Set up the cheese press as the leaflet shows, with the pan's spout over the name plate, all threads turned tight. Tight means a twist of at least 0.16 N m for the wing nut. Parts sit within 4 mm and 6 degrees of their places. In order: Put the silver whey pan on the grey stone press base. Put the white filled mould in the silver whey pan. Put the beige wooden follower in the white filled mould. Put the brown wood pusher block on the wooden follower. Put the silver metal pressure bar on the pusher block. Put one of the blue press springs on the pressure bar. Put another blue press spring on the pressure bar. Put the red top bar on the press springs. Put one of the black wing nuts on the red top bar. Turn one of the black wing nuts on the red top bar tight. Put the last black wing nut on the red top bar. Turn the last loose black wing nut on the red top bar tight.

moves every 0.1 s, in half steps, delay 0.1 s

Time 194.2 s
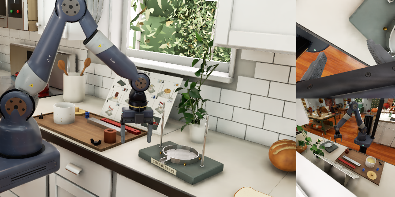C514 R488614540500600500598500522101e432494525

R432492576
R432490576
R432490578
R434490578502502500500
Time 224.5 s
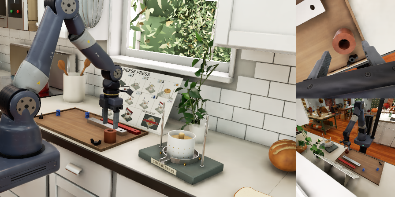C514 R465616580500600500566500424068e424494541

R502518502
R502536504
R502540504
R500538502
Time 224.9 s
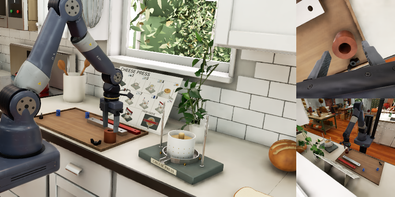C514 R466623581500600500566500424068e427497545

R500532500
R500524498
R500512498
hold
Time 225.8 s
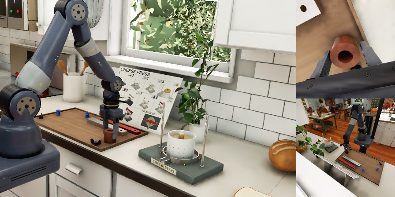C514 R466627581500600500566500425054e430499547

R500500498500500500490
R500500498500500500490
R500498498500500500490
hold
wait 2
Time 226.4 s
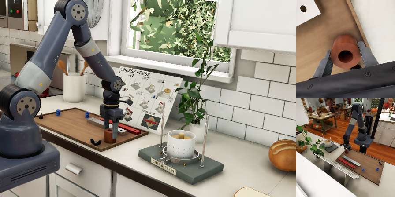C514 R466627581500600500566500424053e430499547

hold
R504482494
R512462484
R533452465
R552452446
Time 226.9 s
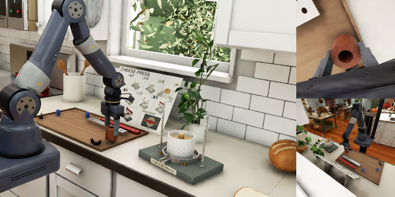C514 R469621577500600500566500425053e428496542

R564452434
R568456432
R568460428500498500500
R570462428
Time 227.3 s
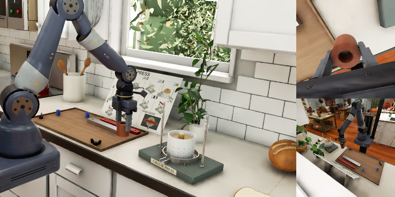C514 R484611562500600501566501425053e430494533

R570462430
R570462428
R570464428498498498500
R572464430
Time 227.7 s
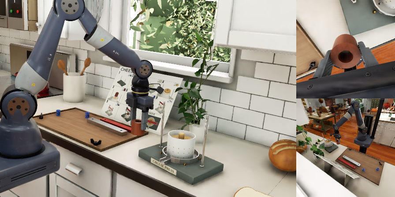C514 R501602544500600501567501426053e434495526

R574462432
R576464436
R580464442
R585466455498498500500
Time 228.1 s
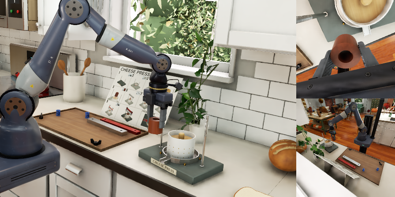C514 R517595532500600501567500426053e441498521

R588476487
R585488521
R567506536
R543520533
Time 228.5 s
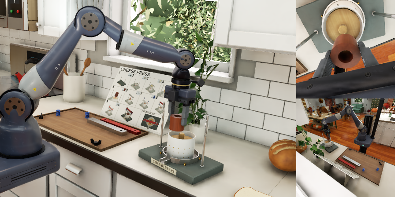C514 R535592534499600500568500426053e455508523

R519516521
R504504508
R498498500
hold
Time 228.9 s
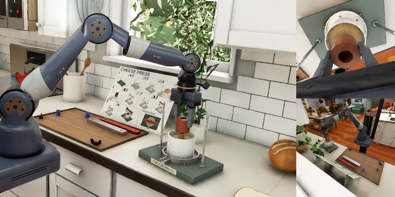C514 R537595537500600500568500426053e457511524

hold
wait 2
R496496500
hold
hold
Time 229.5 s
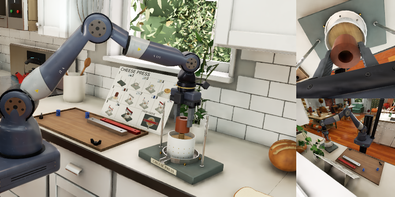C514 R537595537500600500568500426053e457510524

hold
R498502500
R498506500500498500500
R498510500
R498510498
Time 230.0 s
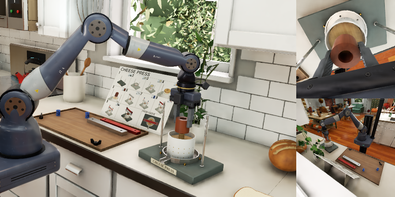C514 R537596537500600500568500427053e457511524

R498510498
R498510500
R498510500
R498510500
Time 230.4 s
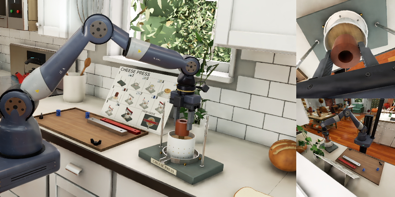C514 R537598537500600500568500427053e458512524

R498510498
R498510500
R498508500
R498508500
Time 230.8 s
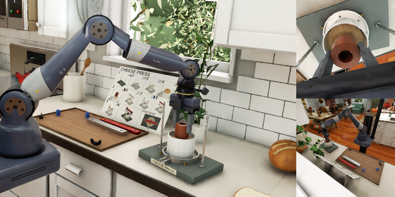C514 R537601537500600500568500427053e459512524

R498508500
R498510500
R498510498
R498506498
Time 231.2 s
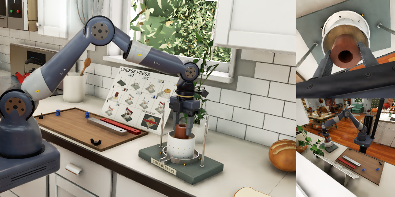C514 R537603537500600500568500427053e459513524

R498498500
hold
hold
hold
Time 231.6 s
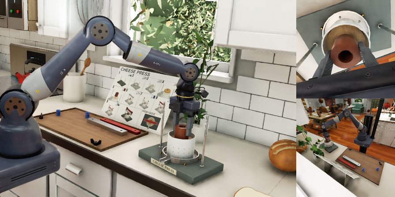C514 R537603537500600500568500427053e459513524

hold
hold
R498498498500500500512
hold
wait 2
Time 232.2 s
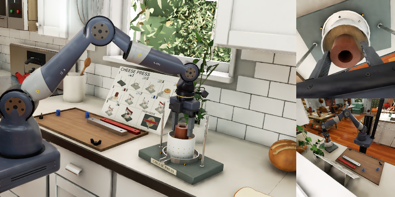C514 R537603537500600500568500427065e459513524

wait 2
R498480500
R496458496500502500500
R480444483500510500500
R461446469500518500500
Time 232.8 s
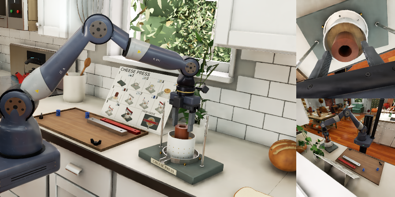C514 R535596535500600500566500425065e456509523

R439466466502524500500
R421494478502528500500
R416514511500530500500
R419522548498528500500
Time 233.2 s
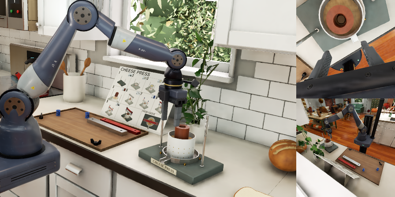C514 R520593532500600501549500413065e443499521

R426524568500528500500
R434524572500528500500
R438524576500528502500
R440524578502528502500
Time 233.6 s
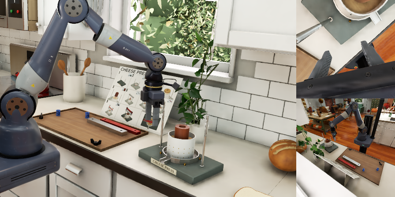C514 R503599550500600500527500404065e436496527

R440524580502530500500
R440524580502530500500
R442524580502528500500
R441524582500528500500
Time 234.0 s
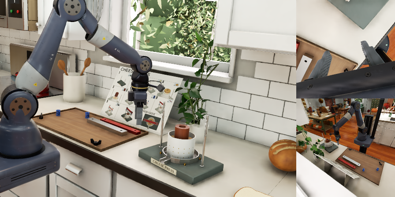C514 R490605568501600500504500400065e431495534

R442524580500528502500
R442526578502528502500
R442526580502530500500
R441524582502530500500
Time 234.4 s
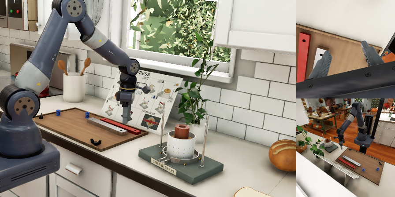C514 R479610584500600500485500401065e429497543

R442524580502528500500
R442524578502528500500
R442524580502528500500
R442524580502528500500
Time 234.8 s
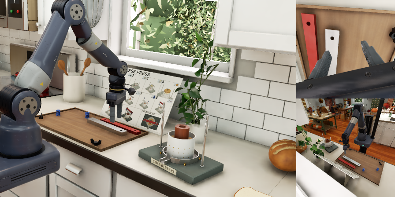C514 R466616602501600500464500407065e426500553

R442524580502530502500
R442524580502530502500
R444524578502528500500
R444524576502528500500
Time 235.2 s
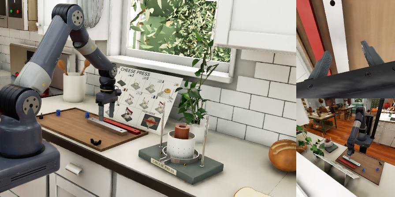C514 R452622622500600500442500419065e423506565

R452518567500524500500
R462514549500518500500
R479508525502510500500
hold
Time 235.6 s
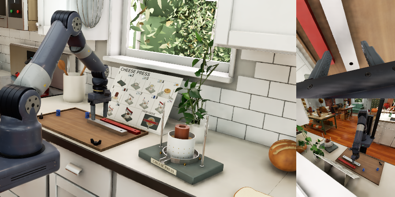C514 R445625632501600500433500426065e420511573

hold
hold
hold
hold
R502498496
